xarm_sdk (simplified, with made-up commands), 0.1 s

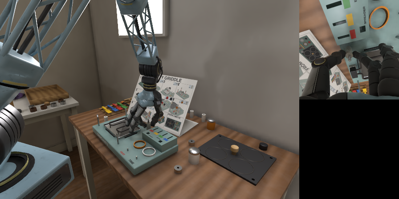R 593 -174 84, 0 7 -100, -68 73 5, 17, tips 0 -22 175, 30 94 176, 0 19 177, -30 98 176. Base. Camera -105 -478 484, 87 36 -34, 38 -93 -3
arm.set_servo_cartesian([593.4, -174.3, 84.0, 177.0, 3.0, -137.4])
arm.set_gripper_position(97)
arm.move_thumb(0.0, -22.0, 175.3)
arm.move_index(30.3, 94.3, 176.5)
arm.move_middle(0.0, 18.7, 177.3)
arm.move_ring(-30.3, 97.6, 175.6)
base.move(0.0, 0.0, 0.0)

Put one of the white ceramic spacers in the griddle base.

arm.set_servo_cartesian([593.5, -174.3, 85.9, 176.9, 3.0, -137.4])
arm.set_gripper_position(104)
arm.move_thumb(0.0, -22.3, 175.3)
arm.move_index(30.3, 94.2, 176.6)
arm.move_middle(0.0, 18.9, 177.1)
arm.move_ring(-30.3, 97.4, 175.7)
base.move(0.1, 0.0, 0.0)
